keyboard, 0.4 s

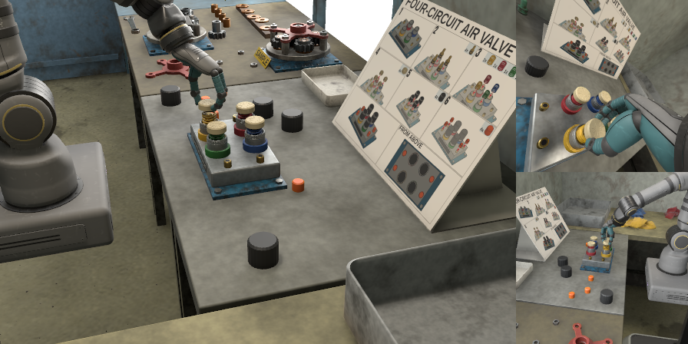R -105 448 1076, 0 100 0, 82 0 -57, 30, tips 13 16 104, 20 59 106, 5 59 105. Base. Camera 562, -1 49 87, 100 2 0

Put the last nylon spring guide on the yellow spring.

> d1 f2 x15
